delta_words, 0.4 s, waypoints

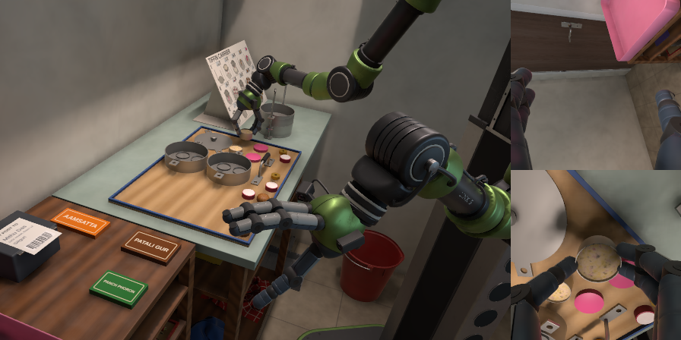R 37 600 1345, 1 100 1, 88 -1 48, 40, tips 0 -28 144, 12 29 146, -12 30 146. L 37 339 368, -87 34 -36, 31 94 13, 126, tips 0 75 145, 12 -74 147, -12 -74 147. Base. Camera 663, 6 49 87, 99 -12 0

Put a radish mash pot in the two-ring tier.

R right 50 up 159 away 59 tipaway 1 cw 14 tipright 7 close 15t500512497i500490498m500491498 L right 0 tipaway 0 B500500500
